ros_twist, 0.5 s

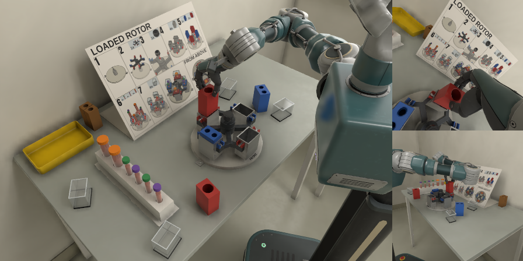R 413 -240 962, 0 -1 -100, 86 -51 0, 33, tips 15 22 124, 24 70 125, 7 70 125, -10 42 56, -22 42 51. Base. Camera 263 551 1583, 17 -69 -71, -97 -23 -1

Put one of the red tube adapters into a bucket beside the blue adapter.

twist: {linear: {x: 0.001, y: 0.000, z: -0.091}, angular: {x: 0.00, y: 0.00, z: 0.00}}
gripper: {position: 0.019}
thumb: {thumb_x: 0.000, thumb_y: 0.000, thumb_z: 0.000}
index: {index_x: 0.000, index_y: 0.000, index_z: 0.000}
middle: {middle_x: 0.000, middle_y: 0.000, middle_z: 0.000}
ring: {ring_x: 0.000, ring_y: 0.000, ring_z: 0.000}
little: {little_x: 0.000, little_y: 0.000, little_z: 0.000}
cmd_vel: {linear: {x: 0.000, y: 0.000}, angular: {z: 0.000}}
